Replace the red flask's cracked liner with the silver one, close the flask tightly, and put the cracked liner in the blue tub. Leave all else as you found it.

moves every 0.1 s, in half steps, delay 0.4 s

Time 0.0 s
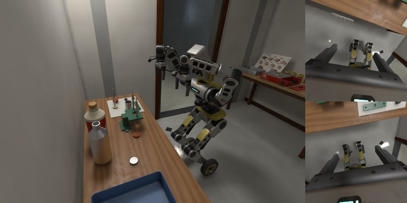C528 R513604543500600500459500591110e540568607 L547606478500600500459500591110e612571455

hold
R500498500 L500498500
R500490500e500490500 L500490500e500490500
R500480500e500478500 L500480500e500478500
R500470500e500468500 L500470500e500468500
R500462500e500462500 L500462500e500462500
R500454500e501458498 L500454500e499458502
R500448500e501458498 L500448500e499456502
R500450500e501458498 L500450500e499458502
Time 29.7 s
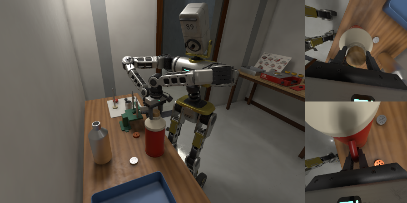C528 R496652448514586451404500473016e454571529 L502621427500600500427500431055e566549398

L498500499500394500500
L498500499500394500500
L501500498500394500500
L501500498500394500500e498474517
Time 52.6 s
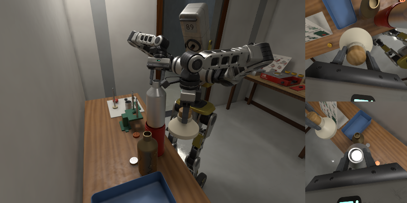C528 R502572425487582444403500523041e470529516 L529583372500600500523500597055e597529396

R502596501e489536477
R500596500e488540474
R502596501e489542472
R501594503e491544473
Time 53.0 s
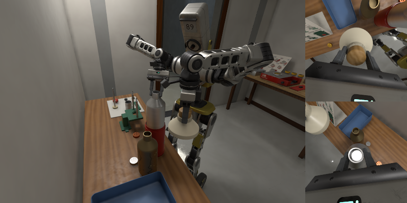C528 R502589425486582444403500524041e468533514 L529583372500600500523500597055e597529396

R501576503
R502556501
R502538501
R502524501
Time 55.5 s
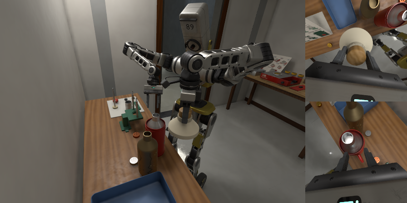C528 R498617444498584446400499502046e458547528 L529583372500600500523500597055e597529396

R496528513
hold
hold
hold
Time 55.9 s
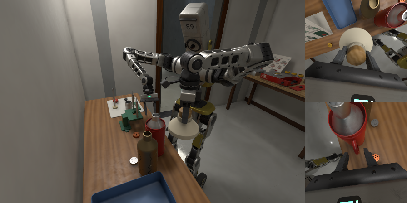C528 R495636454512586451403500478046e455558537 L529583372500600500523500597055e597529396

hold
L488506525500508500500
L476514553500518500500
L465520576500526500500
L457522588502530501500
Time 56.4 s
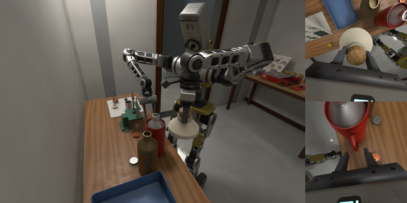C528 R495639456513587452404500474046e455559538 L529583372500600500523500597055e597529396

L453524595502532501500
L454524598500532500500
L455526596500534500500
L455526596502534501500
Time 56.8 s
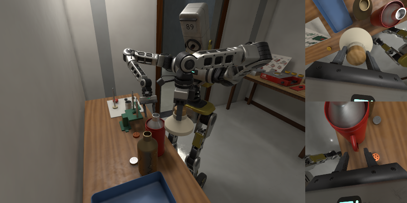C528 R495639456513587452403500474046e455559538 L524586381500600500534500594055e595528397

L455526596502532501500
L456524594502532501500
L460524585500530500500
L467524571499524502500
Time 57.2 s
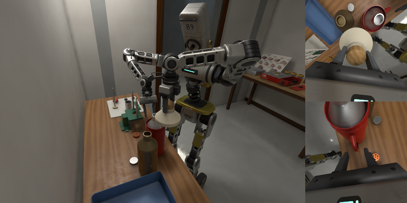C528 R495639456513587452403500474046e455559538 L515591402500600500556500583055e586527400

L479530543501514503500
L490538520502506501500
L497548505
L499554502
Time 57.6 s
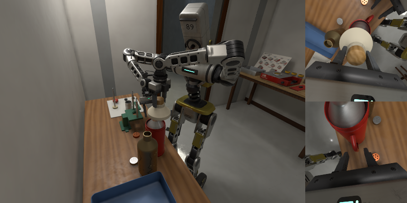C528 R495639456513587452403500474046e455559538 L506597422501600500573500568055e574528405

L500550500
L500540500e490510502
L500534500
L500528500
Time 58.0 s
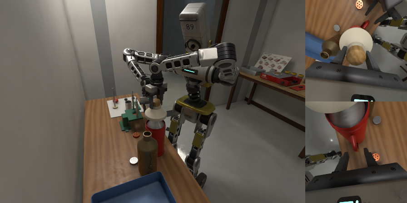C528 R495639456513587452403500474046e455559538 L503605428500600500578500563055e569531406

L500518500
L500508500
L498502499
R500504500
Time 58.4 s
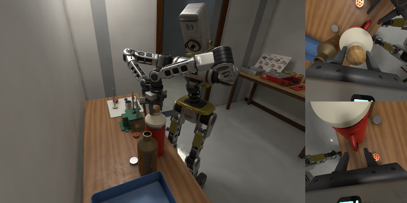C528 R495639456513587452403500474046e455560538 L503614428500600500578500563055e567534406

R503518490 L499502497
R507534481e496516467 L498504499
R507542477500502500500e497520456 L498508499
R507544477500504500500e498528459 L500512500
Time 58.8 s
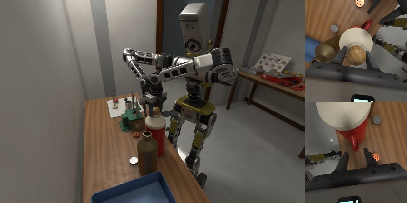C528 R495639456513587452403500474046e455560538 L502617428500600500578500563055e566535406

R505540476e498530468 L500514500
R504534482500502500500e501532476 L500514500
R503518490
hold
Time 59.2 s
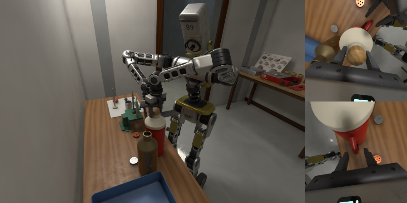C528 R496645453513587452403500474046e454563532 L502618428500600500578500563055e565536405

hold
R498500499500500500460
R498500499500500500460
R498500499500500500472
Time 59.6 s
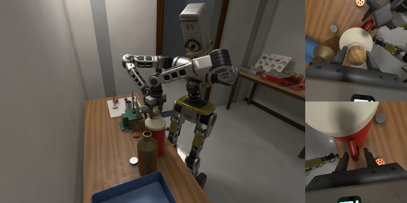C528 R497652449512587451403500476046e454568527 L502620428500600500578500563055e565537405

hold
hold
hold
hold
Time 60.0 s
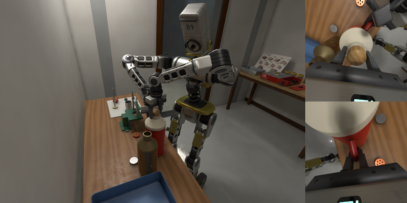C528 R497652449512587451403500476015e454568527 L502620428500600500578500563055e565537405

L501506498499520502500
L501506498499542502500
L499506497499566502500
L499506497499584502500
L499506497499596502500
L499506497499604502500
